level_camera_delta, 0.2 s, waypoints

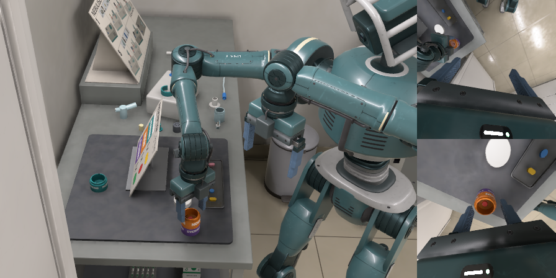R -2 925 899, 0 100 -1, 75 1 66, 60. L 159 654 799, 0 100 0, 70 0 -71, 110. Base. Camera 1880, 3 61 79, 100 -4 0

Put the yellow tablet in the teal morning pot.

R516487527501470500500 L500500500 B500500500
